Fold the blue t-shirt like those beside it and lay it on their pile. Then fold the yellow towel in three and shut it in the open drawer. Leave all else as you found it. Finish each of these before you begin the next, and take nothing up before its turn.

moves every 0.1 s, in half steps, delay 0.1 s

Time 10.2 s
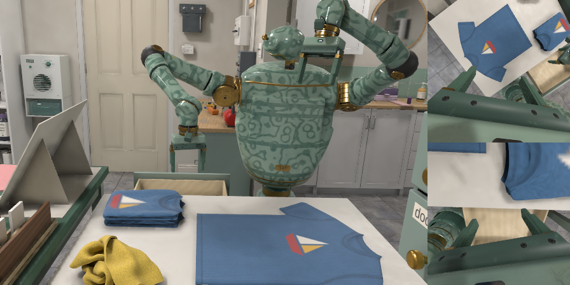C515 R482612557500600501405500470090e446517606 L575528517479595475431504572090e648512541

R511488455498470500496 L525558491503518492496
R510488457498470500500 L525558493503516492500
R509488455500470500496 L525558493505516492496
R509488455500470500500 L525556491505516492500
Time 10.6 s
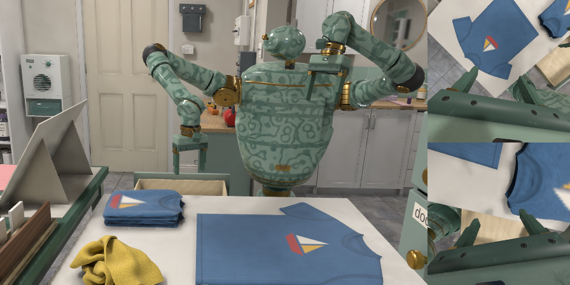C515 R485610547500600501414500449082e448516598 L580541515481596480441505581082e652522537

R511488455498470500496 L523556490505516492496e513550489
R510488457498470500500 L523556492505516494500
R509488457500470500497 L525556493503518494497
R509488457500470500500 L525558491503516492500
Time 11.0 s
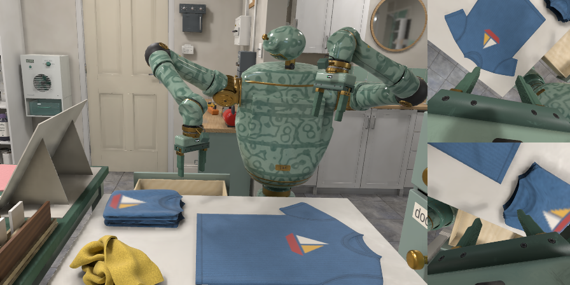C515 R487607536500600501430500429075e453515588 L586555513484598486453505588075e657535535

R511488455500470500496 L525558491503516492496
R509488457498470500500 L523556492505516492500
R509488457498470500496 L525556491505516492496e516532502
R509488457500470500500 L525556491505516492500e518534504
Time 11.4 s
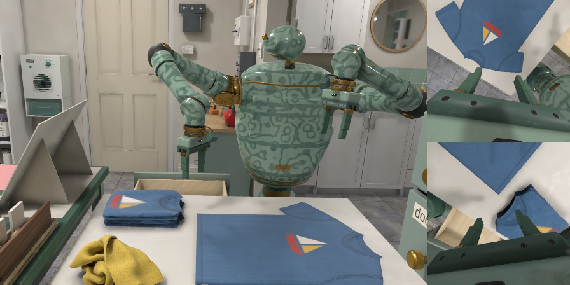C515 R489605528500600501445500417067e455515583 L591565511488599490463505593067e659542535

R511488455500470500496 L525558491503518494496
R511488453498470500500 L525558491503518494500
R511488455498470500496 L525556491503516492496
R509488457500470500500 L523556492503516492500
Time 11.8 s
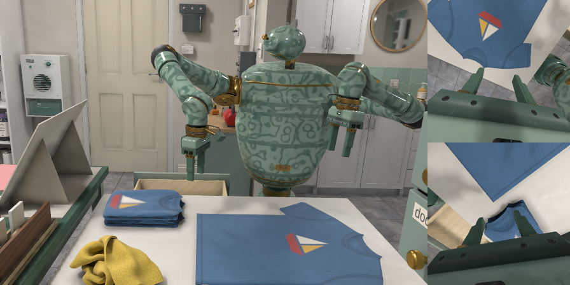C515 R491603518500600500464500407059e459516577 L596578509491599494475504597059e662550536

R509488457500470500496 L525556491505516494496
R511488455498470500500 L525556491505516494500
R511488455498470500497 L525556491503516492497
R508490461500474500500 L521552492503516492500
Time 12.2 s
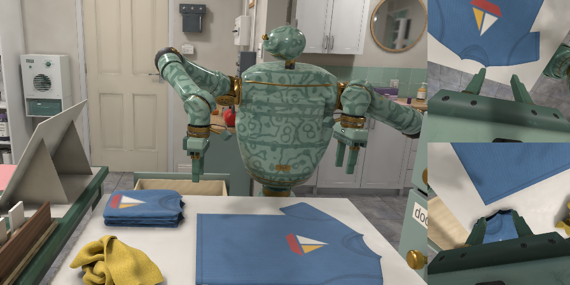C515 R494601507500600500489500401052e465519569 L602591506497600498489501599052e664561538

R505490466500478500500 L519544494503514494500
R505492474498482500500 L515532495502510496500
R504494482498488502500 L510520497500506498500
R503496492498494502500 L506510499
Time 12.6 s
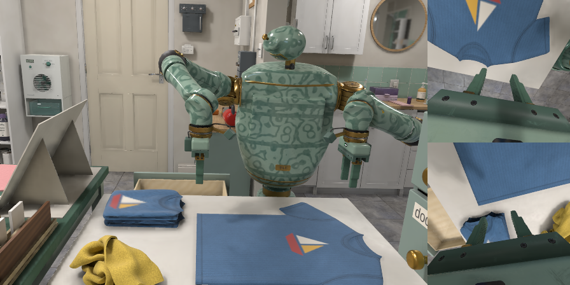C515 R495600502500600500501500400052e467520566 L605598505500600500496500600052e665565539

R502498498500498500500
hold
hold
hold
hold
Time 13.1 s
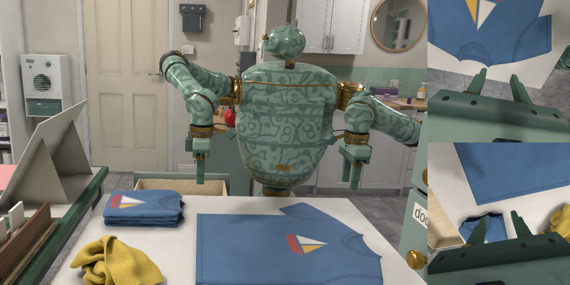C515 R495599501500600500503500400052e468520565 L605599505500600500497500600052e665566539

L500498502
R500498502
L500498502
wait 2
R500510502 L500510500
R502522502e492518499 L502522500
R502538502e494522495 L502538502
R504552502e497526492 L502552502
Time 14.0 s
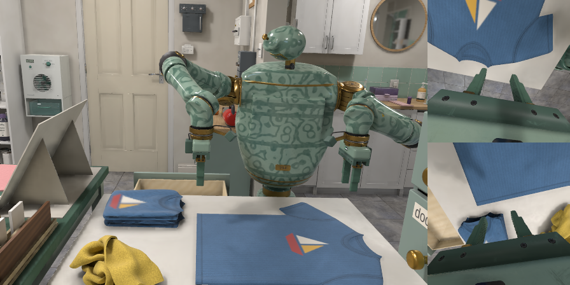C515 R495602501500600500503500400052e468522565 L605601505500600500497500600052e665568540

R504566502 L502566502
R506572505 L504572500
R506574505 L504576502
R506574505498500500500 L506574503
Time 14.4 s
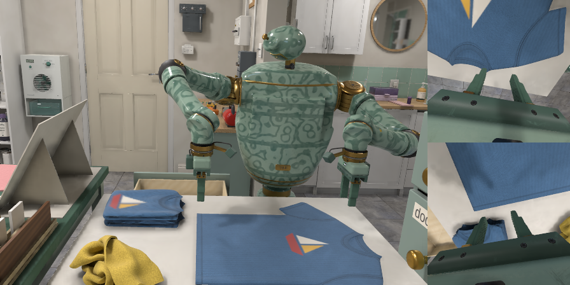C515 R496615502500600501503501400052e468528562 L606615505500600500497500600052e664578543

R504568504 L506570503
R504558504 L504558500
R502544502 L502544502
R502532502e511506491 L502530502
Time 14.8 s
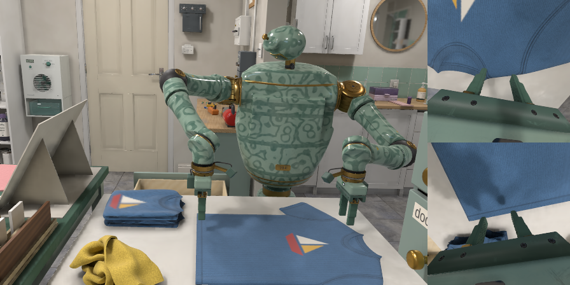C515 R497629503500600500503500400052e469536559 L607629505500600500497500600052e663588548

R502514502 L500514500
hold
hold
L500498502
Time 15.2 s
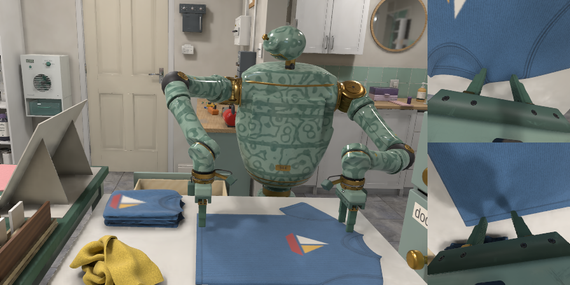C515 R498634503500600500503500400052e471537558 L607633504500600500497500600052e663590549

R500500500 L500500502
R500502500 L500502502
R500504502 L500504502
R500504502 L500504500
L500504500
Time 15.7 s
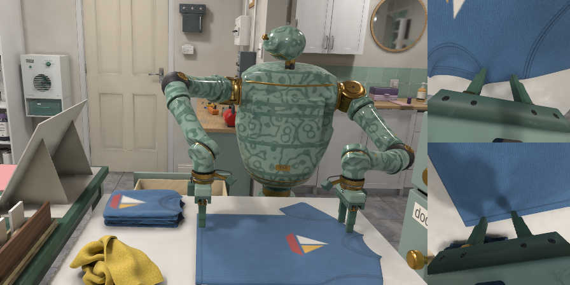C515 R497634503500600500503500400052e471537557 L607634505500600500497500600052e663591549

R500500502
hold
hold
hold
R500490502
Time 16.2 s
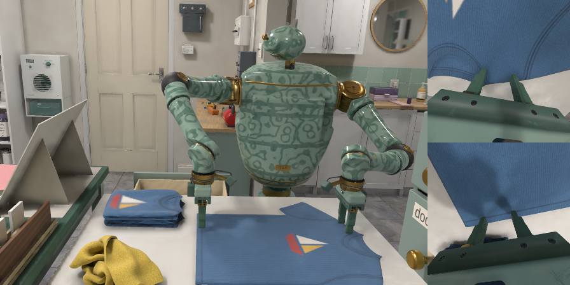C515 R497635503500600500503500400052e471537557 L607635505500600500497500600052e663591550

R500480502
R502466504
R501452506
R499440510
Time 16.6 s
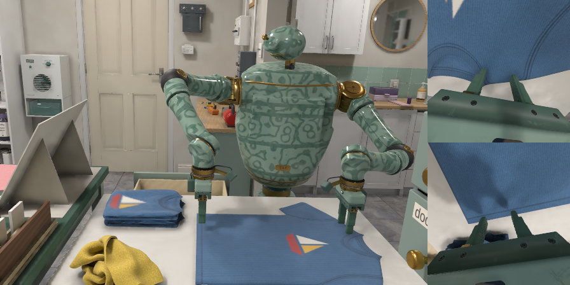C515 R497630504500600500503500400052e470535558 L607635505500600500497500600052e663591550

R501434512
R501432512
R501434510
R501440510
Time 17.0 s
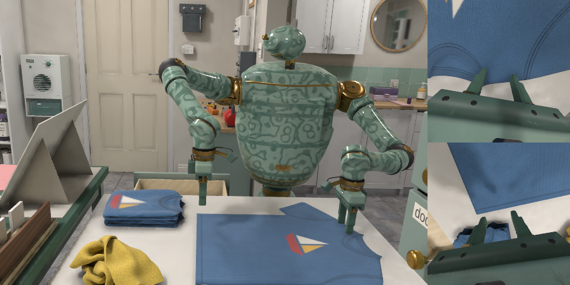C515 R497616505500600499503499400052e468526563 L607635505500600500497500600052e663591550

R501446510
R499458506
R500472504502498500500
R500486502
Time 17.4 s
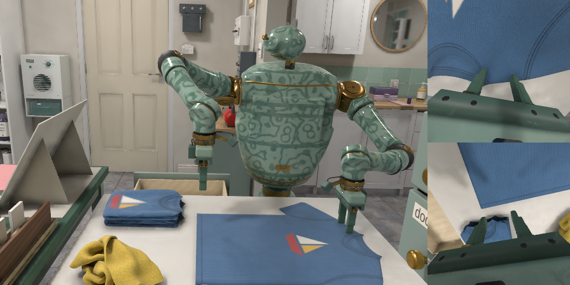C515 R497605507500600500503500400052e467520567 L607635505500600500497500600052e663591550

R500494502
hold
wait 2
R498498502498502500500
R492494501498506500500
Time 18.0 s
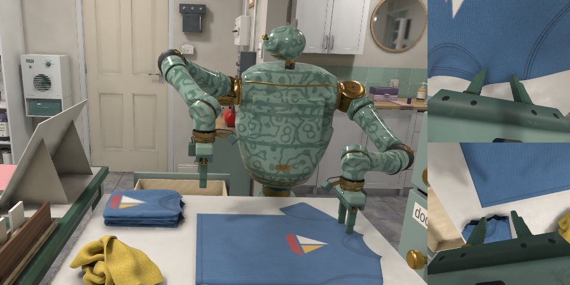C515 R497605507500600500504500400052e467520567 L607635505500600500497500600052e663591550

R480488502498512500500
R467484505498518500500
R459480508496524498500e481484530
R451476511494528495500e480478536
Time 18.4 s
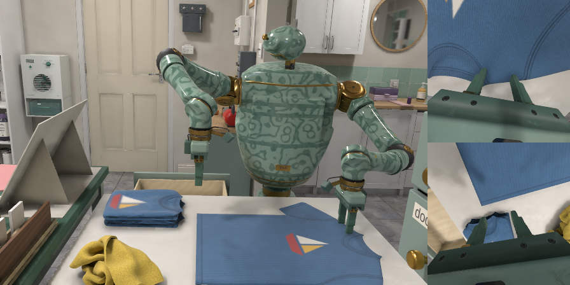C515 R493603507500600499496499400052e465519569 L607635505500600500497500600052e663591550

R442472514492534495500e475478544
R436470518493542493500e470480553
R431468523493546489500e470482557
R431470529491550485500e467486565
